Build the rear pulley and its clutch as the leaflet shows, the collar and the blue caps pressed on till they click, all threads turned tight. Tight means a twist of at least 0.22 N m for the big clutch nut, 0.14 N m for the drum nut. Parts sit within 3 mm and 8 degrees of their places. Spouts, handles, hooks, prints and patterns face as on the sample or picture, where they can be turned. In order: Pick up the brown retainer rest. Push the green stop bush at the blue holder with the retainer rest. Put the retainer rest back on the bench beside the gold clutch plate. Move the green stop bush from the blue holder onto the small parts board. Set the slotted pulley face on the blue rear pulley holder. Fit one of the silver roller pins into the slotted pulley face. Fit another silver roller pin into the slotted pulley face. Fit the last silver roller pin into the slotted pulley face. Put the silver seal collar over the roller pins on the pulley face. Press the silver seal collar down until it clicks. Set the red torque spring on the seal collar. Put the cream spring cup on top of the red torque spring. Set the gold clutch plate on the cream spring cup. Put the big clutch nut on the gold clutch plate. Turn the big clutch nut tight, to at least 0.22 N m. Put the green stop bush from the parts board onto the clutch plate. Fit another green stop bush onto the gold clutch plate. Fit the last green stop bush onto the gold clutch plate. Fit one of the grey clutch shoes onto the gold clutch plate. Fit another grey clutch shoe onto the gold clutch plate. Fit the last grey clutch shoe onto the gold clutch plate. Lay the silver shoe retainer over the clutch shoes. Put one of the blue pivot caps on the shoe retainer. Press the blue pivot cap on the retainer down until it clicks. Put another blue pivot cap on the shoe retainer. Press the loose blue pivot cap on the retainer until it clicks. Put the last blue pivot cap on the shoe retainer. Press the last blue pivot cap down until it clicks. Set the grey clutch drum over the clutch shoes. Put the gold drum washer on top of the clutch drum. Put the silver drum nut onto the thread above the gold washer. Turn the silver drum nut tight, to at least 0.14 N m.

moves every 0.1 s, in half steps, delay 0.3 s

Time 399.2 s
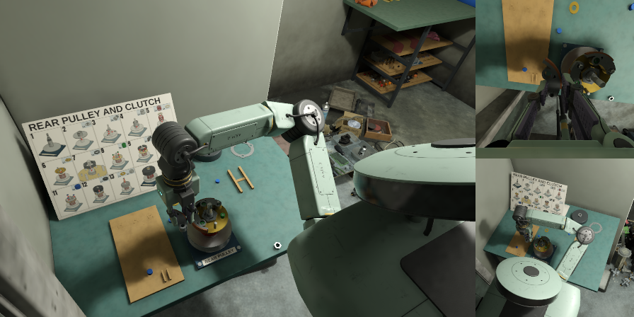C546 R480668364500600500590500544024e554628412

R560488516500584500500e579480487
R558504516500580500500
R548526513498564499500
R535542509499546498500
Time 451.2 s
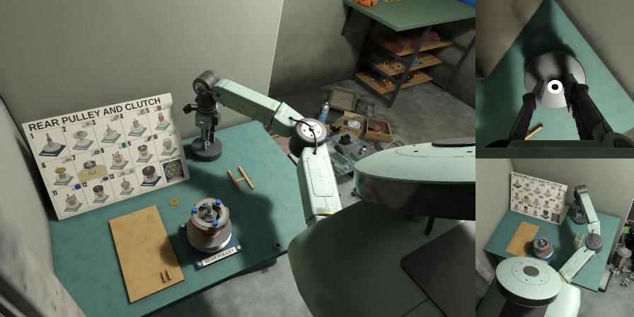C546 R485701469500600500531500595028e561650421

hold
hold
hold
hold
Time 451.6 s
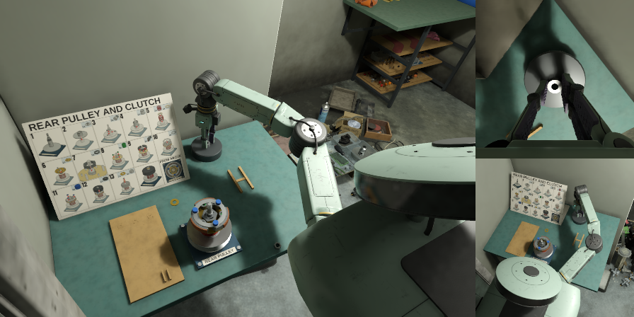C546 R485701469500600500531500595025e561650421

R500490500
R501474498
R500444494
R502420488
R502404480
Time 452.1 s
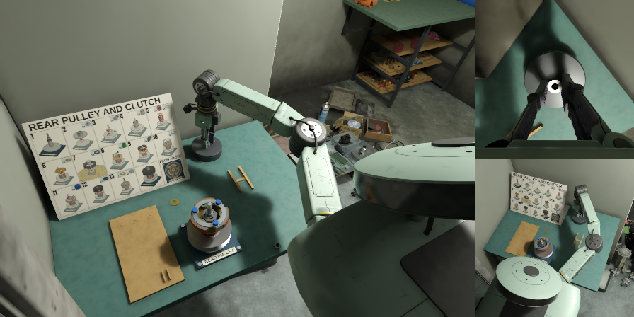C546 R485699469500600500531500595025e561649421

R503402470
R505420451
R507438431
R509456415
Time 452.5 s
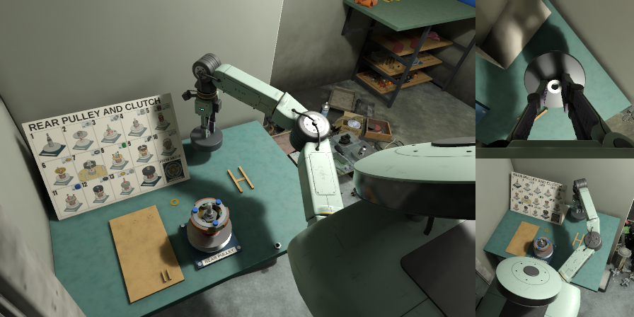C546 R486680464500600500531500595025e561640418

R508466404
R510470400e536486490
R509468396e533484489
R510470399e527478487
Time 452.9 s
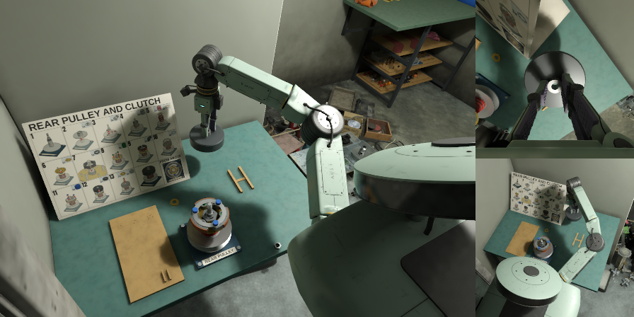C546 R487670447500600501531499595025e569633415

R510470399
R509470396
R509468396
R510470400
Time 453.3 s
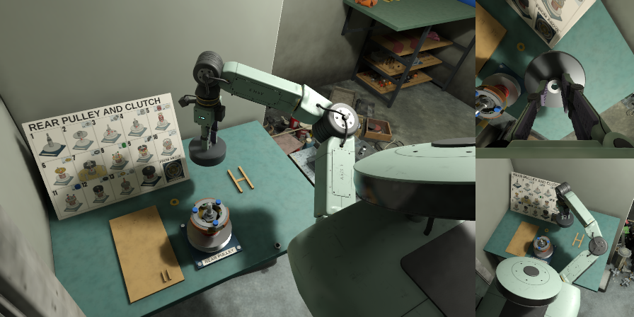C546 R489664424500600501531499595025e576629412

R508472400e498490493
R508474398e489502503
R508478398
R508486404
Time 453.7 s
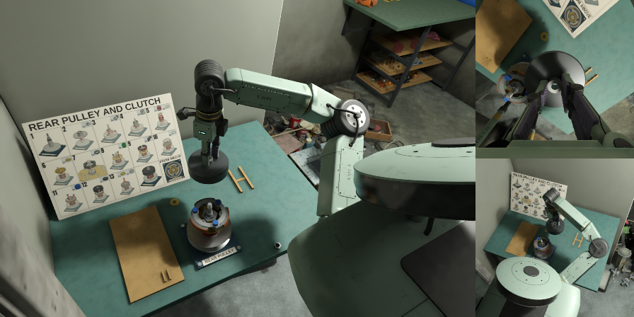C546 R491658402500600501531499595025e577624409

R507496410e484496499
R505516435e478522516
R503532463e484528518
R500532485
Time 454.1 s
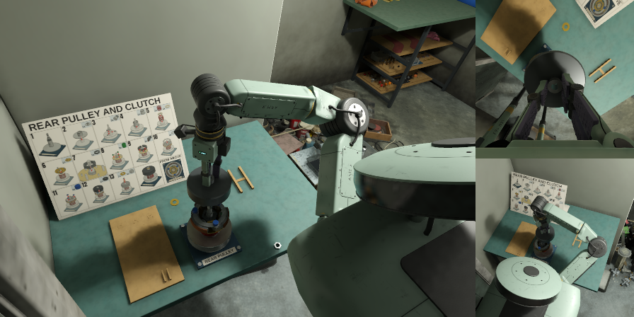C546 R493655381500600501531499595025e575622408

R500524494
hold
R500500500
hold
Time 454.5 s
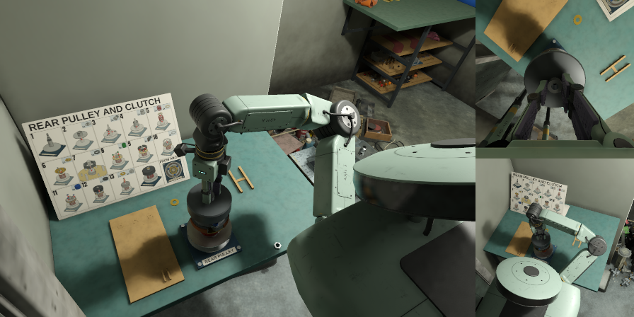C546 R494662376500600500531500595025e573626411

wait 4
R502500501
R502502501
R502506501498500499500
R502508501
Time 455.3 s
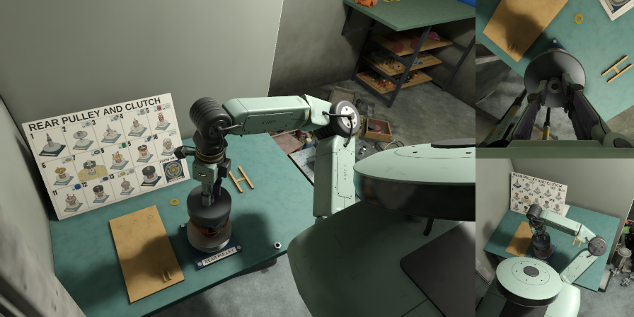C546 R494663376500600500531500595025e573626411

R502506501
R500502500
hold
hold
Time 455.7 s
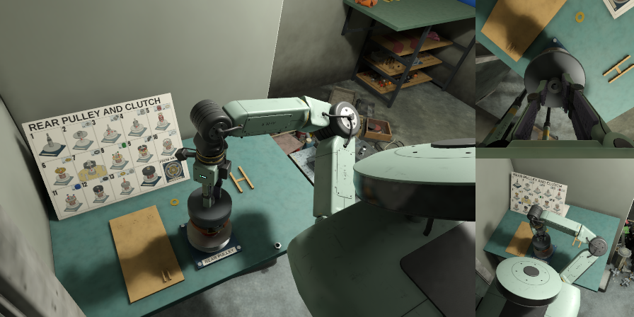C546 R494665376500600499531500595025e574628412

hold
R500506500
R500516500
R500526500
R500528500
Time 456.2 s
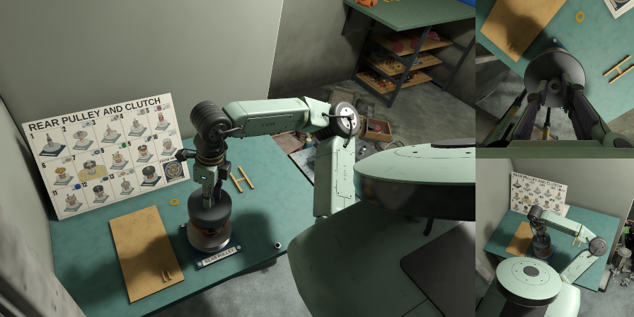C546 R494666376500600499531500595025e574628412

R500526500
R502516501
R502506501
R500500500
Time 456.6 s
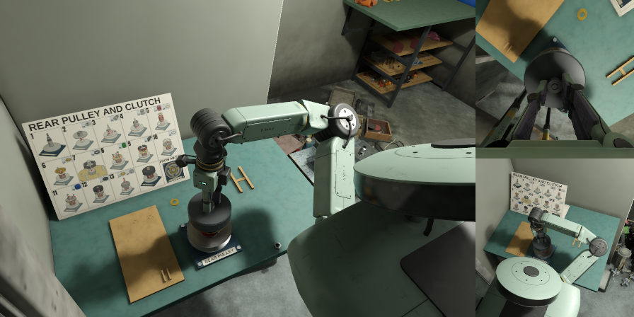C546 R494672376500600499531501595025e574630413

hold
hold
R500496500
hold
hold
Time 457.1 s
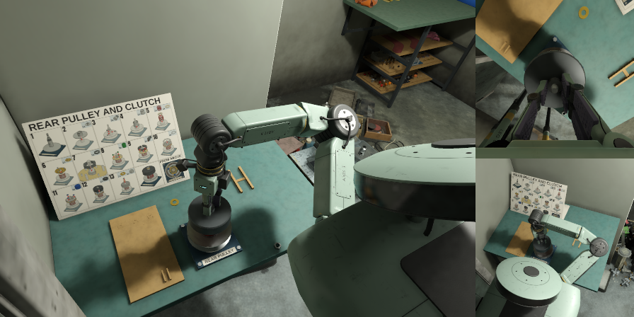C546 R494674376500600499531501595025e574631414

hold
R500500500500500500511
hold
hold
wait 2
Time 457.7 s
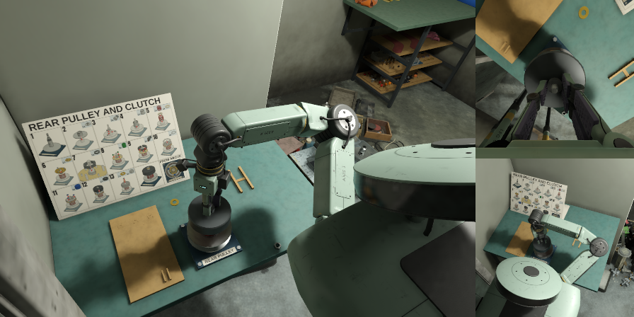C546 R494674376500600499531501595032e574631414

hold
R500488500
R499476502
R493464508
R482458518500496500500
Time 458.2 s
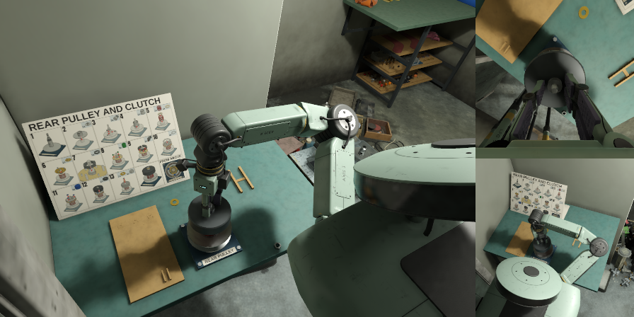C546 R494673376500600499531501595036e574630413

R464476535500494500500
R449504551500492500500
R439530561500490500500
R439546563502490501500
